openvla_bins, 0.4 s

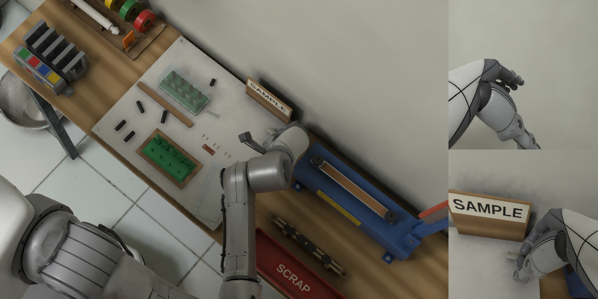R 123 -32 1753, -25 -3 97, 81 -55 19, 0, tips 18 40 122, 19 61 124, 7 47 73, -11 44 65. L -318 -322 1123, 95 16 25, -17 98 2, 104, tips 9 10 133, 25 -112 135, 7 -113 135, -11 -113 131. Camera 1665, 1 -32 -95

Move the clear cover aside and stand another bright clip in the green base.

128 124 117 128 128 128 0 128 128 128 128 128 128 128 128 128 128 128 128 128 128 128 128 128 128 255 128 128 128 128 128 128 128 128 128 128 128 128
